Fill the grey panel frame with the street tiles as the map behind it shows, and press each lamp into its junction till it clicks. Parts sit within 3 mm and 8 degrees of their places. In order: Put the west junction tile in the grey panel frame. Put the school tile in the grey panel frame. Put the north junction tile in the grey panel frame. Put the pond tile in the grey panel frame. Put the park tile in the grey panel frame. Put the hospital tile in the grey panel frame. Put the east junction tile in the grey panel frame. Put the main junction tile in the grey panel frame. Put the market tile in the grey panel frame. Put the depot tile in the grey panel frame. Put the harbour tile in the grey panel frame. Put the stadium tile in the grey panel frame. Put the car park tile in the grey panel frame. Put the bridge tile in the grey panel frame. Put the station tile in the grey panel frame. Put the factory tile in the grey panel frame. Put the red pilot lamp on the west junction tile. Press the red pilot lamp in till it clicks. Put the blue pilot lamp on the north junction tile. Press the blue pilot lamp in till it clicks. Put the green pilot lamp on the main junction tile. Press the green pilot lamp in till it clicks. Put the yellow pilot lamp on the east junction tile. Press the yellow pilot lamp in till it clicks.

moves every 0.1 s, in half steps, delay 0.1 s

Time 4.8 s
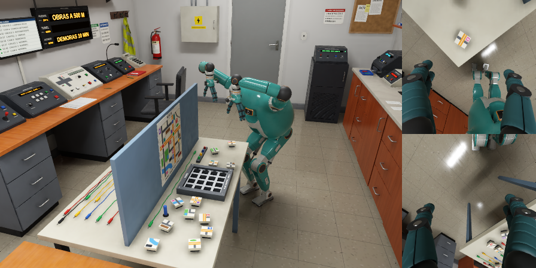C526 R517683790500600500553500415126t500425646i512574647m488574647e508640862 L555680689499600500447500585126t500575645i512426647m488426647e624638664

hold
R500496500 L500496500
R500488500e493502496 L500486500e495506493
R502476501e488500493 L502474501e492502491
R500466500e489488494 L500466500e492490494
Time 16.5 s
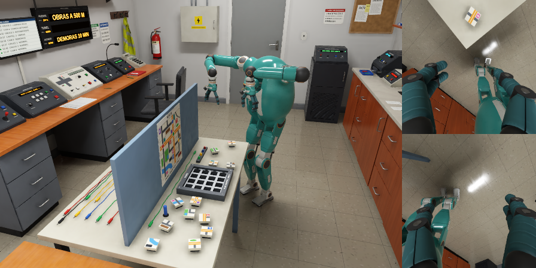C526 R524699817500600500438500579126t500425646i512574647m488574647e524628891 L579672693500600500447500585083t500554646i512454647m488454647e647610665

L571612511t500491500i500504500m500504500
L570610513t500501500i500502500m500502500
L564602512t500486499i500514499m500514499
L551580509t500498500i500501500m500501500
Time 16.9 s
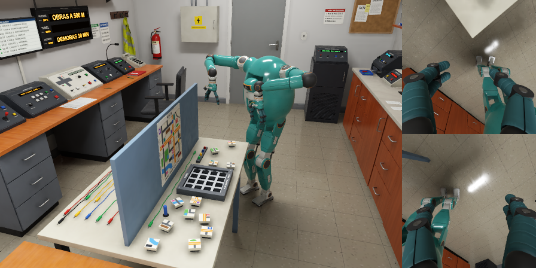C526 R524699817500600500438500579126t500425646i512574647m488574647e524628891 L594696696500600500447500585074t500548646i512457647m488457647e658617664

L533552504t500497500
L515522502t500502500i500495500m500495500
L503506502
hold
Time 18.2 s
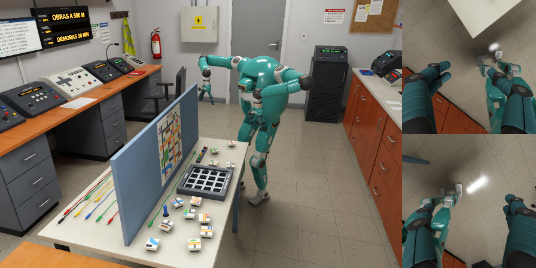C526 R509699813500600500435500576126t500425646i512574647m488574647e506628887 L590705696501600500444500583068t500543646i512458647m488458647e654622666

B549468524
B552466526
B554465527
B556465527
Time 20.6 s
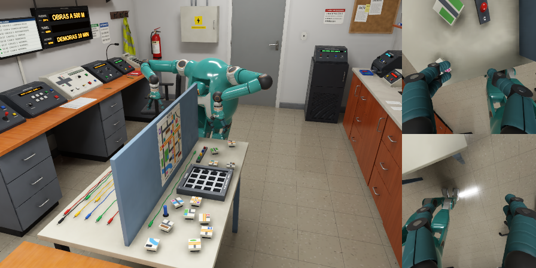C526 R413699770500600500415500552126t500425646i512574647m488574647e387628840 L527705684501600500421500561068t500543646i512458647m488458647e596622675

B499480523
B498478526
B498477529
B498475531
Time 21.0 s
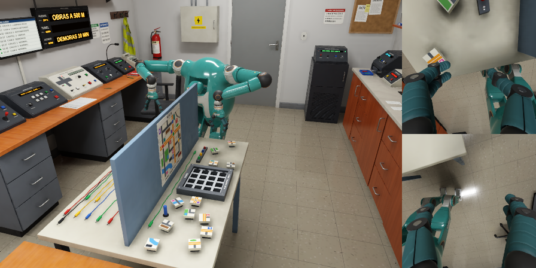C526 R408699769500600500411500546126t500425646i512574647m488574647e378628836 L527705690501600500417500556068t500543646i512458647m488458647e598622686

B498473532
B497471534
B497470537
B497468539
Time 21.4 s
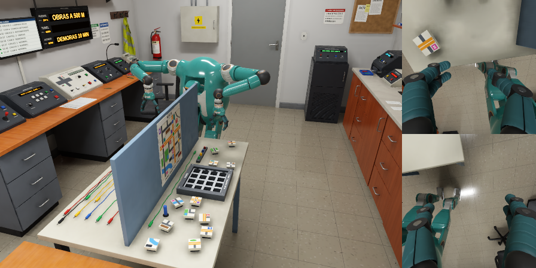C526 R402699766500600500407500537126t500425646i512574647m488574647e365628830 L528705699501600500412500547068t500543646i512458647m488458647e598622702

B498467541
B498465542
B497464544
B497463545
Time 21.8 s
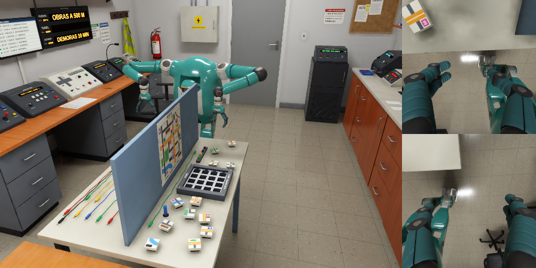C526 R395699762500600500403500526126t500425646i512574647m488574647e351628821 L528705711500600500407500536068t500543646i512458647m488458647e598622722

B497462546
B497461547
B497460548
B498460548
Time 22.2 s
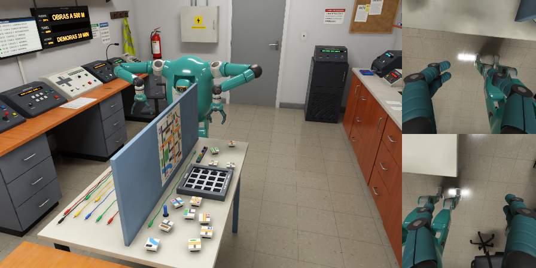C526 R387699756500600500401500512126t500425646i512574647m488574647e335628809 L526705724500600500403500523068t500543646i512458647m488458647e593622745

B498460549
B497459549
B497459550
B497459550
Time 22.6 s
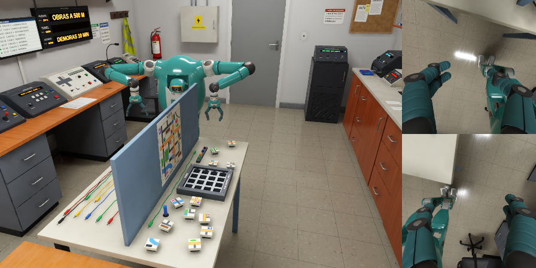C526 R380699748500600500400500498126t500425646i512574647m488574647e321628793 L522705737500600501400500509068t500543646i512458647m488458647e585622767

B497459550
B497459549
B497460548
B497460548
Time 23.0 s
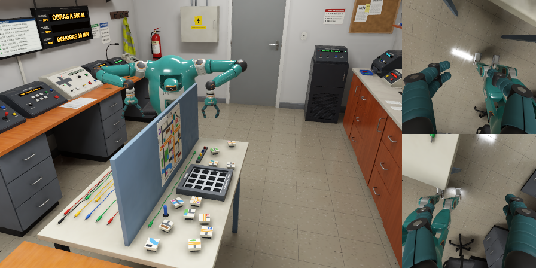C526 R374699740500600500401500483126t500425646i512574647m488574647e308628775 L516705750500600500400500494068t500543646i512458647m488458647e574622789

B497461547
B498462546
B498463545
B497464544
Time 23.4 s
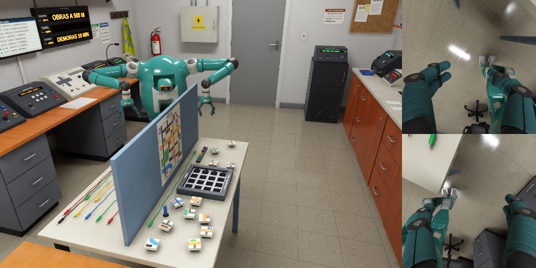C526 R369699731500600500405500469126t500425646i512574647m488574647e299628757 L508705761500600500402500480068t500543646i512458647m488458647e560622808

B497465543
B497466541
B497467539
B498469537
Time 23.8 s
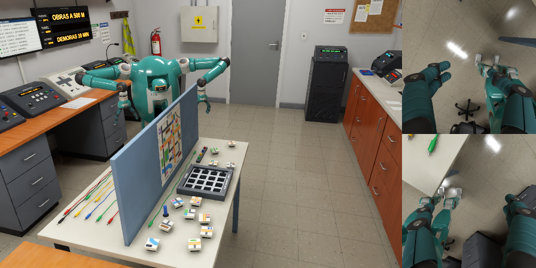C526 R366699723500600500410500457126t500425646i512574647m488574647e294628739 L500705771500600501406500467068t500543646i512458647m488458647e546622824

B498471535
B498473533
B498475531
B498476529
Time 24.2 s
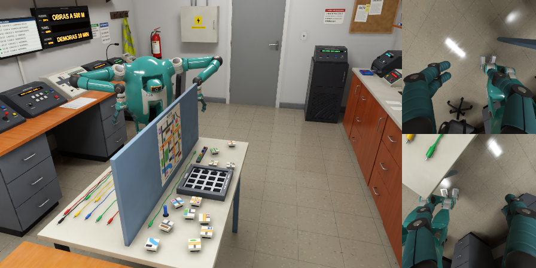C526 R364699715500600500415500448126t500425646i512574647m488574647e291628724 L493705777500600501410500457068t500543646i512458647m488458647e532622835

B498478527
B498480524
B498483521
B498485518
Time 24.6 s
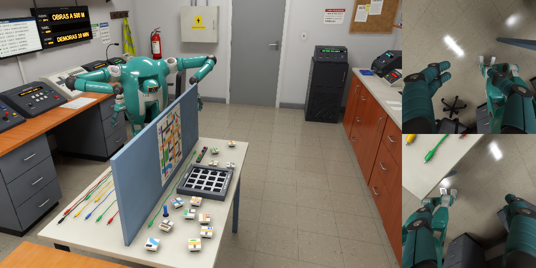C526 R363699709500600500419500441126t500425646i512574647m488574647e289628712 L486705782500600501413500450068t500543646i512458647m488458647e521622843

B499487516
B499489513
B499491511
B499494508
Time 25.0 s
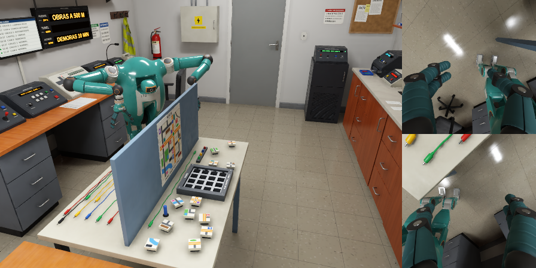C526 R363699706500600500422500437126t500425646i512574647m488574647e289628705 L482705784500600501416500446068t500543646i512458647m488458647e514622847

B500496505
hold
hold
hold
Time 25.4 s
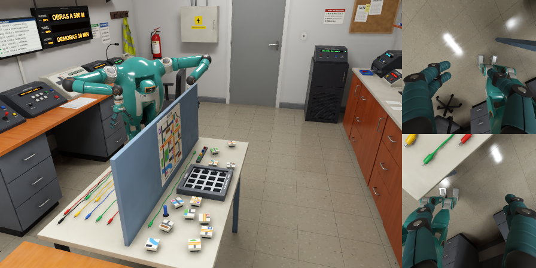C526 R363699705500600500423500436126t500425646i512574647m488574647e289628702 L481705785500600501417500444068t500543646i512458647m488458647e512622848

hold
R525506495500508500500t500504500i500496500m500496500
R556512489500518500500t500512500i500488500m500488500
R590518481500528500500
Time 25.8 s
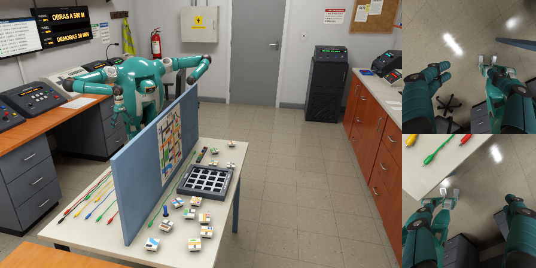C526 R365699704500600500422500437126t500426646i512573647m488573647e291630701 L481705785500600501417500444068t500543646i512458647m488458647e512622848

R612522477499536502500t500510499i500489499m500489499
R622524476499540502500t500507499i500489499m500489499
R625524476500540500500t500506500i500489500m500489500
R623526475500540500500t500506500i500488500m500488500
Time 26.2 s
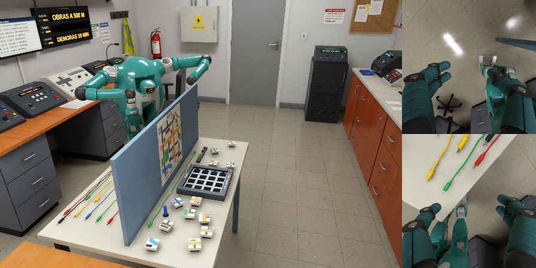C526 R387704700499600500409499458102t500439645i512558647m488558647e313642693 L481705785500600501417500444068t500543646i512458647m488458647e512622848

R622526476500542500500t500506500i500488500m500488500
R623526475498542499500t500507500i500495500m500495500
R623524475498540499500t500508500i500495500m500495500
R623524475498540499500t500509500i500497500m500497500
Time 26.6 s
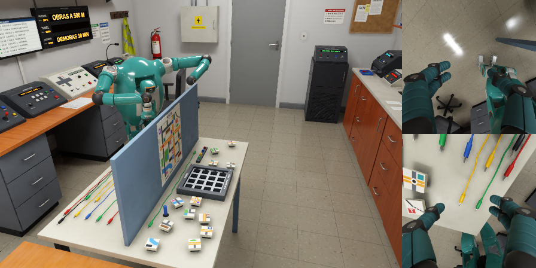C526 R414710695498600501401498488082t500446645i512545646m488545646e340649692 L481705785500600501417501444068t500543646i512458647m488458647e512622848

R621524475498540499500t500499500i500499500m500499500
R604522478498534499500t500510500i500489499m500489499
R580520482498526499500t500501500i500499500m500499500
R548516486498516499500t500504500
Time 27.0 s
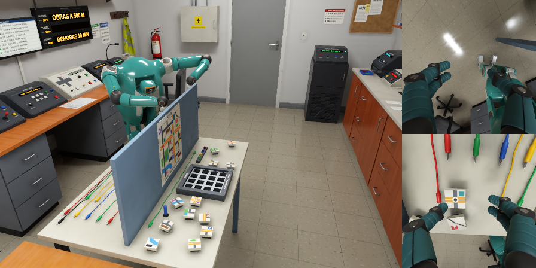C526 R439715690498600501401497516073t500452646i512542646m488542646e366651700 L481705785500600501417501444068t500543646i512458647m488458647e512622848

R522512493t500501500
R505508496
R501504498
R500500500498500499500
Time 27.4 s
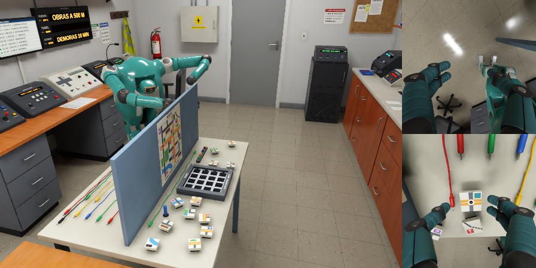C526 R445717688498600501403498523068t500456646i512542646m488542646e374651704 L481705785500600501417500444068t500543646i512458647m488458647e512622848

hold
hold
hold
hold
R497510505t500505500i500495500m500495500
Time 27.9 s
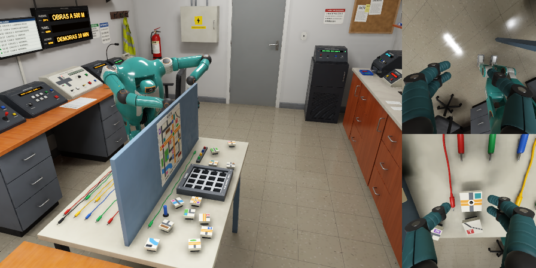C526 R445717688498600500403498523068t500457646i512542646m488542646e373651704 L481705785500600501417500444068t500543646i512458647m488458647e512622848

R495520511
R496526509t500505500i500495500m500495500
R498526506t500505500i500495500m500495500
R499522502t500505500i500495500m500495500
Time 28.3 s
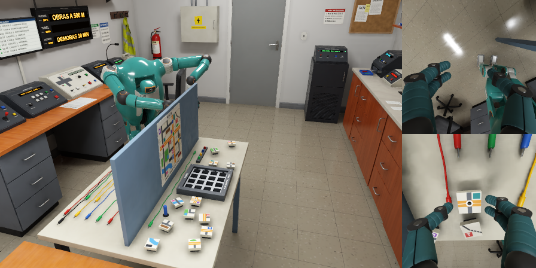C526 R445721690498600500403498523059t500462646i512537646m488537646e373653704 L481705785500600501417500444068t500543646i512458647m488458647e512622848

R500514500t500505500i500495500m500495500
Rt500505500i500495500m500495500
Rt500505500i500495500m500495500
R500500500t500505500i500495500m500495500
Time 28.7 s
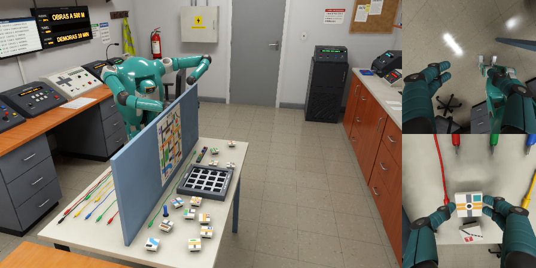C526 R445724690498600500403498523048t500467646i512532647m488532647e373655705 L481705785500600501417500444068t500543646i512458647m488458647e512622848

Rt500501500i500499500m500499500
Rt500506498i500496499m500496499
Rt500511497i500493498m500493498
Rt500515496i500490498m500490498
hold
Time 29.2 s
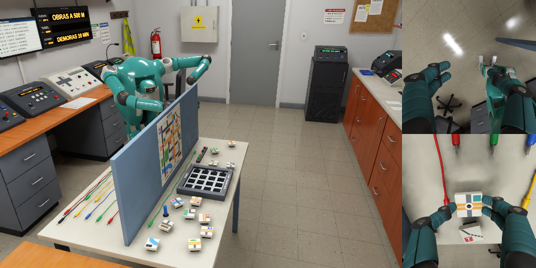C526 R445724690498600500403498523044t500469645i512530646m488531646e373655705 L481705785500600501417500444068t500543646i512458647m488458647e512622848

R500496500i500489498m500489498 L499500497500496500500
R499474502500496500500 L500502483502480501500
R492450502500492500500 L499506466503460502500
R458442508500484500500 L498508446505434503500
R418450515500478500500 L495510429505412503500
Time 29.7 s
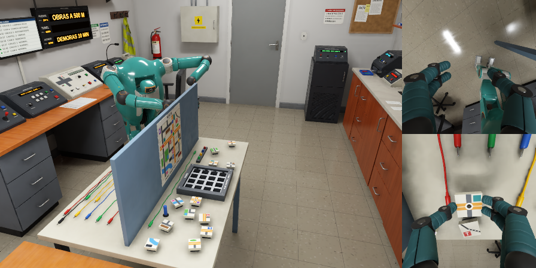C526 R444719690498600500402498521044t500469645i512530646m488530646e371652703 L481706781499600502426500433068t500543646i512458647m488458647e512623844

R390468520502474501500 L493512421502402504500
R379480522502472501500 L494512419501402503500e498524436
R375488524502470501500 L498512421501402503500e495520439
R377490525502470501500 L498510421499400504500e492522444
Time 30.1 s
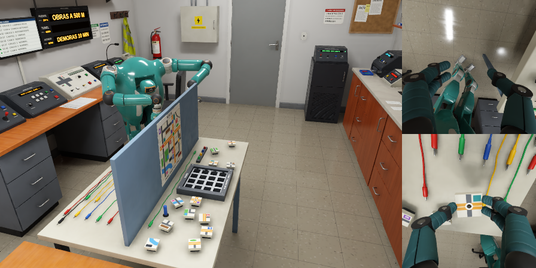C526 R423711694499600499400499502044t500469645i512530646m488530646e349650694 L480708765494600502485501401068t500543646i512458647m488458647e513630830

R377492525502472501500 L496512420499400504500e491524448
R375490524502472501500 L496512420498400503500
R375490524502472501500 L495512422496400502500
R378488524502472501500 L495510422495400504500
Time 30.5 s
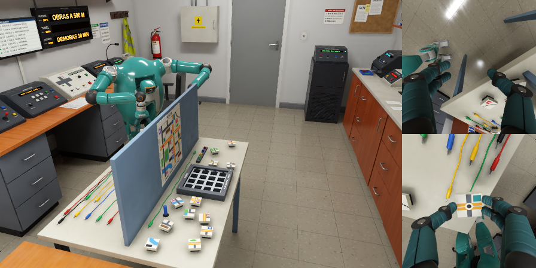C526 R397709699499600499402499481044t500469645i512530646m488530646e323646692 L479711748491600496556502417068t500543646i512458647m488458647e511635818

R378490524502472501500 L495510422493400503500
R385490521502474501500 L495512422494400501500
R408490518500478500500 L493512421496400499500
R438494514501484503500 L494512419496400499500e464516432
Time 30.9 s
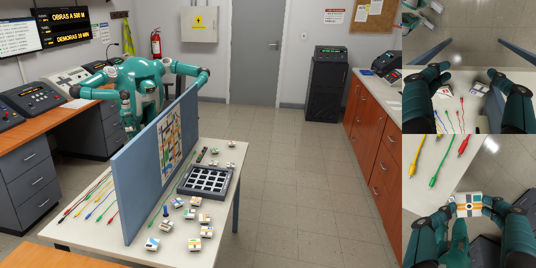C526 R371706704499600499408499461044t500469645i512530646m488530646e297637698 L478713730495599487597502476068t500543646i512458647m488458647e507640807

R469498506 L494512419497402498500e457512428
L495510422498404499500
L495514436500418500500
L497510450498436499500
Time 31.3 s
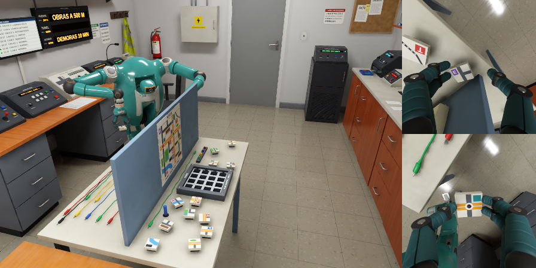C526 R362705706498600499411498455044t500469645i512530646m488530646e290632702 L477715713506599486589502546068t500543646i512458647m488458647e497644791

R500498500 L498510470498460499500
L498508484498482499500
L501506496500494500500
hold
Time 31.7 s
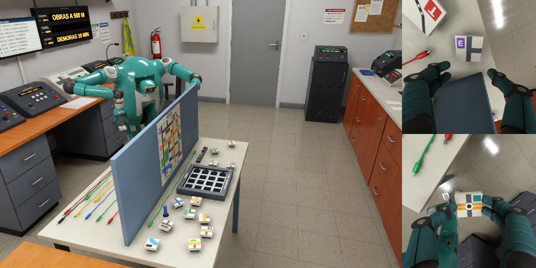C526 R362705706498600499411498455044t500469645i512530646m488530646e290632702 L476717706510599488569502572068t500543646i512458647m488458647e491646784

hold
hold
hold
L489492509506500506500
L478484519511500512500
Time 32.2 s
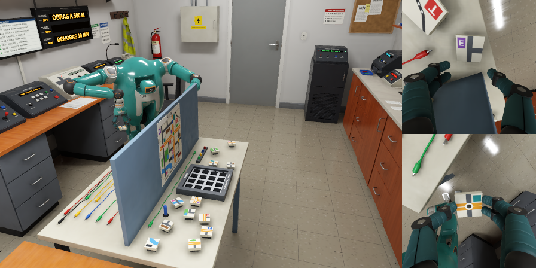C526 R362705706498600499411498455044t500469645i512530646m488530646e290632702 L476718706510599489568501573068t500543646i512458647m488458647e491646783

L474482524513500513500
L475488522513502513500
L483496515510502509500
L493502507
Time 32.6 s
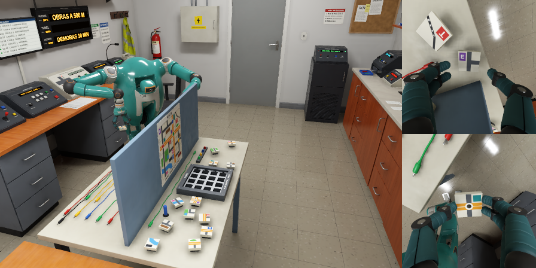C526 R362705706498600499411498455044t500469645i512530646m488530646e290632702 L471715711500600498569502573068t500543646i512458647m488458647e491645784

L498502503
R500500500
L500500500
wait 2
L501512498t500496500i500504500m500504500
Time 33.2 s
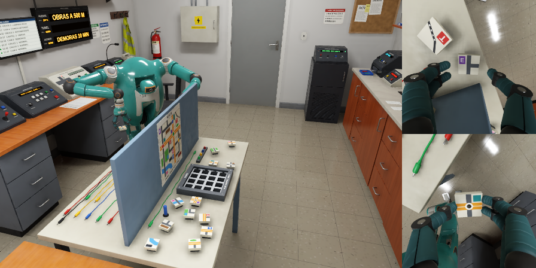C526 R362705706498600499411498455044t500469645i512530646m488530646e290632702 L470715712500600499569501573068t500543646i512458647m488458647e491646784

L501524498499498502500t500495500i500505500m500505500
L500532500i500505500m500505500
L500532500500500500500t500495500i500505500m500505500
L498526499t500495500i500505500m500505500
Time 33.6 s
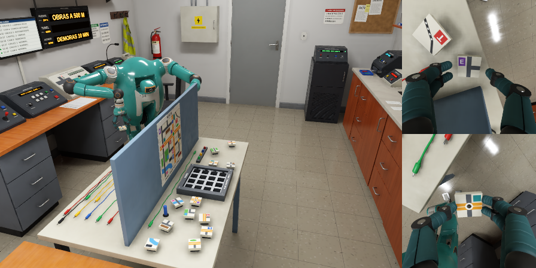C526 R362705706498600499411498455044t500469645i512530646m488530646e290632702 L470719711499600499568502573060t500539646i512462647m488462647e490648784

L498516499t500495500i500505500m500505500
L500508500t500495500i500505500m500505500
Lt500494500i500505500m500505500
Lt500494500i500505500m500505500
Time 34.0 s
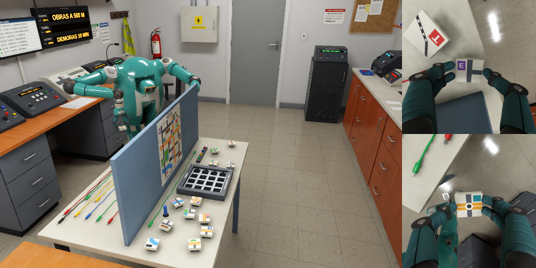C526 R362705706498600499411498455044t500469645i512530646m488530646e290632702 L470723711499600499568502573050t500534646i512467647m488467647e489650783

Lt500499500i500501500m500501500
Lt500495498i500504499m500504499
Lt500489497i500508498m500508498
Lt500485496i500511498m500511498
Li500510498m500510498
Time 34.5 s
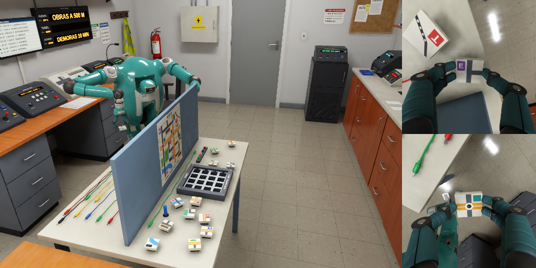C526 R362705706498600499411498455044t500469645i512530646m488530646e290632702 L470723711499600499568502573045t500531646i512469647m488469647e489650783

L500494500i500511498m500511498
L501472503500508500500
L502450511500520500500
L505448532500552500500
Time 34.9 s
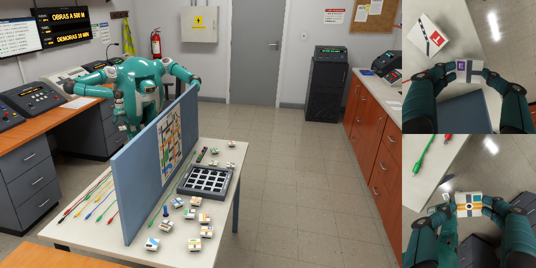C526 R362705706498600499411498455044t500469645i512530646m488530646e290632702 L470719712499600499571502570044t500531645i512470647m488470647e490649783

L508460556502584501500
L511474570502598501500
L510486572501602503500
L510494572502602501500
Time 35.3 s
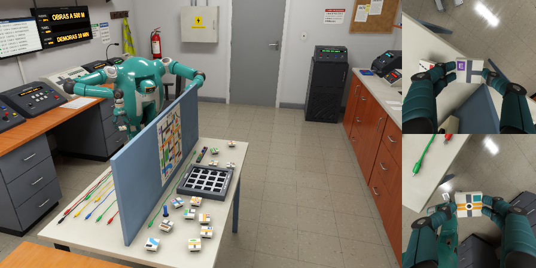C526 R362705706498600499411498455044t500469645i512530646m488530646e290632702 L472712724499600500599501517044t500531645i512470647m488470647e498643792

L510494572502602501500
L510492572502604501500
L510492572501604503500
L511492573501602503500
